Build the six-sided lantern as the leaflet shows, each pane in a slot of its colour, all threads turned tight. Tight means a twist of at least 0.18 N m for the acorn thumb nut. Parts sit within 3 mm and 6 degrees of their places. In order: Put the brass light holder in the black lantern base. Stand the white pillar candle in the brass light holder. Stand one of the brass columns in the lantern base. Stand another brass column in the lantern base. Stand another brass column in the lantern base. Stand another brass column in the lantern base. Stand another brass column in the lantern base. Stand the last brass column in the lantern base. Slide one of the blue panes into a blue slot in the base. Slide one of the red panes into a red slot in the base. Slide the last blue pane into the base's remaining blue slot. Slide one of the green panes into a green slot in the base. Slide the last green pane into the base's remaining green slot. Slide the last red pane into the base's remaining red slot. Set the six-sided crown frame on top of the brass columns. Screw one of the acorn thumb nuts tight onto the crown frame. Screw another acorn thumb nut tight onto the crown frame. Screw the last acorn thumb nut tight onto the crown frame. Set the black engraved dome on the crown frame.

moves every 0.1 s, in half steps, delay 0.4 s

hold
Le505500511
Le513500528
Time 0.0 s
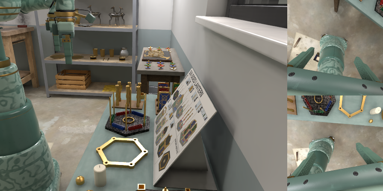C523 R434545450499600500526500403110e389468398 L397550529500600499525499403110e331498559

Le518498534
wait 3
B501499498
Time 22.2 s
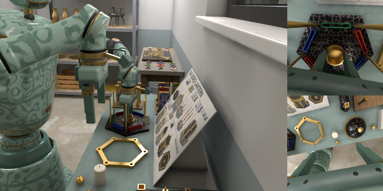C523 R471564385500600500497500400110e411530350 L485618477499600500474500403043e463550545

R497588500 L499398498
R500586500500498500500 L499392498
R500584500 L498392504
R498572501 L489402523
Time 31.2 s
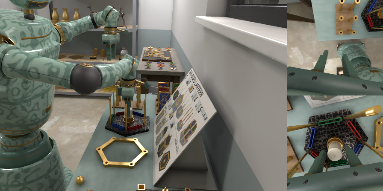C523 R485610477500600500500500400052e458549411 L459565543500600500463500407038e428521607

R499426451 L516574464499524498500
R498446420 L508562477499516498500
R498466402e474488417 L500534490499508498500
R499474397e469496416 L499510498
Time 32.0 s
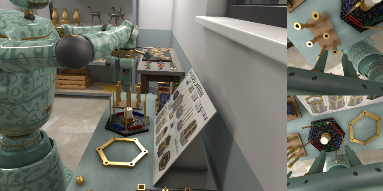C523 R485577462500600500500500400052e455527396 L468588522500600500429500430038e447536592

R499480394
R498478395
R498476395499500498500
R499480397
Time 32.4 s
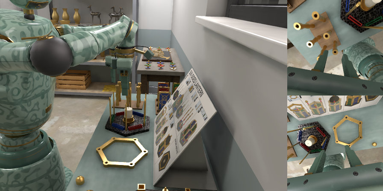C523 R485572440500600500500500400052e446526379 L468589523500600500429500429038e447536592

R498494400
R499508407
R499530431
R499546458
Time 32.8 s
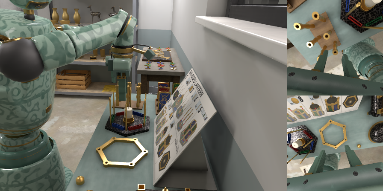C523 R485567417500600501500501400052e435526366 L468589523500600500429500429038e447536592

R498534484
hold
hold
hold
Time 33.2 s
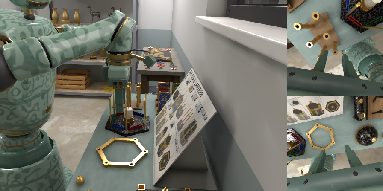C523 R485569398500600501500501400052e426529358 L468589523500600500429500429038e447536592

L496520501
L494540502
L495550504
L498550501
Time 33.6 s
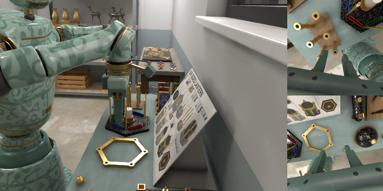C523 R485573396500600500500500400052e425531357 L468589523500600500429500429038e447536592

L498544501
L498532501
L497514500
hold
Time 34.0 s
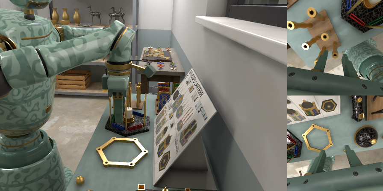C523 R485573396500600500500500400052e425531357 L468596523500600500429500429038e447541593

hold
L500500500
L500500500502502499476
hold
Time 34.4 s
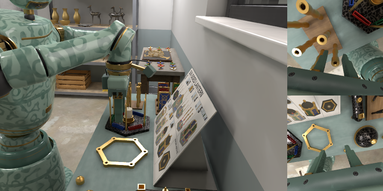C523 R485573396500600500500500400052e425531357 L468603523500600500429500429038e446546593

L498498501500500500500
L498498501500500500494
hold
hold
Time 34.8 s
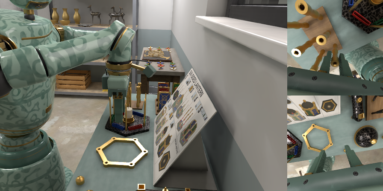C523 R485573396500600500500500400052e425531357 L468603523500600500429501430017e447546592

L500494500
L500472500
L502448496
L513426483
L524414468498500501500
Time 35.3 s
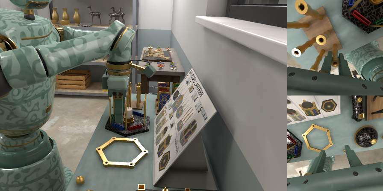C523 R485573396500600500500500400052e425531357 L468603523500600501429501430017e447545592

R500500500 L533408456
L536408451e529444449
L537408448e528446443
L538410447
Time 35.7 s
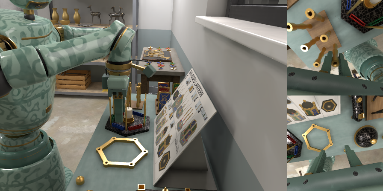C523 R485573396500600500500500400052e425531357 L469593522500600501428501430017e448539591

L540420446
L539442449
L533484456
L524522468
